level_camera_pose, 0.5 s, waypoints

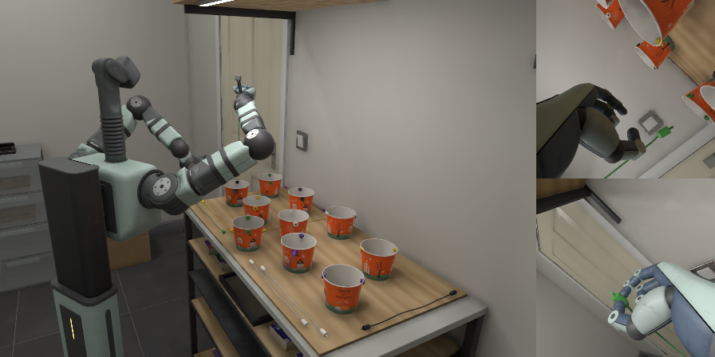R -111 158 1587, -61 -17 78, 79 1 62, 2, tips 16 28 90, 17 46 92, 6 38 52, -8 36 47. L -130 461 1521, 37 17 91, -93 0 37, 14, tips 14 -21 90, 14 -58 92, 5 -36 62, -9 -34 55. Base. Camera 677, 1 32 95, 100 -2 0
R472540647439483578579501562002t500500500i500500500m500500500r500500500 L468615630537517591407500537014t500500500i500500500m500500500r500500500 B500500500

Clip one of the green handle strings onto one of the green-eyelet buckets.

R472540647439483578579501562000t501510495i501489492r500499501 L470617638537517591407500537014r500500499
